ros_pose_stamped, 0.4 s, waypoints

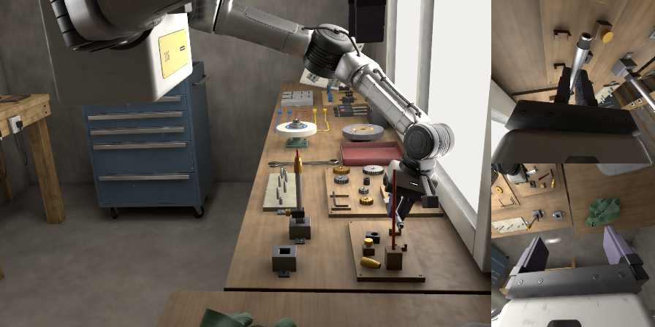R 424 -146 488, 0 0 -100, 0 -100 0, 94. L 522 60 91, -30 16 -94, -95 2 31, 13. Camera 327 -931 555, -12 94 -33, 99 10 -7
right_pose: {position: {x: 0.4244, y: -0.1464, z: 0.4882}, orientation: {x: -1.000, y: 0.001, z: -0.001, w: 0.000}}
right_gripper: {position: 0.0940}
left_pose: {position: {x: 0.5217, y: 0.0602, z: 0.0909}, orientation: {x: 0.682, y: -0.710, z: -0.163, w: 0.056}}
left_gripper: {position: 0.0127}

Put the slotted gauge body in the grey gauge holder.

right_pose: {position: {x: 0.4244, y: -0.1460, z: 0.4887}, orientation: {x: -1.000, y: 0.001, z: 0.000, w: 0.000}}
left_pose: {position: {x: 0.4819, y: 0.0561, z: 0.1709}, orientation: {x: 0.704, y: -0.671, z: -0.034, w: 0.230}}
left_gripper: {position: 0.0068}
